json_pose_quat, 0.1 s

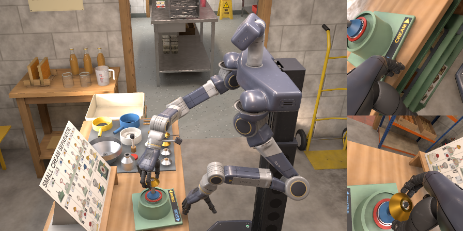R 461 213 164, -4 2 -100, 50 87 0, 53, tips 15 12 125, 24 81 126, 6 80 125, -10 40 64, -21 39 57. L 264 256 38, -23 7 -97, -89 39 23, 96, tips 15 12 123, 21 -106 124, 4 -106 125, -13 -107 122, -28 -104 102. Base. Camera 380 1322 1093, -1 -87 -49, -100 2 -2
{"right": {"position": [0.461, 0.213, 0.164], "rotation": [0.022, -0.259, -0.965, -0.007], "gripper": 0.053, "thumb": [0.015, 0.012, 0.125], "index": [0.024, 0.081, 0.126], "middle": [0.006, 0.080, 0.125], "ring": [-0.010, 0.040, 0.064], "little": [-0.021, 0.039, 0.057]}, "left": {"position": [0.264, 0.256, 0.038], "rotation": [0.077, 0.543, -0.831, -0.090], "gripper": 0.096, "thumb": [0.015, 0.012, 0.123], "index": [0.021, -0.106, 0.124], "middle": [0.004, -0.106, 0.125], "ring": [-0.013, -0.107, 0.122], "little": [-0.028, -0.104, 0.102]}, "base": [0.000, 0.000, 0.000]}

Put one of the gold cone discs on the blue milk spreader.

{"right": {"position": [0.461, 0.214, 0.136], "rotation": [0.021, -0.260, -0.965, -0.007], "gripper": 0.050, "thumb": [0.015, 0.015, 0.125], "middle": [0.006, 0.079, 0.126]}}
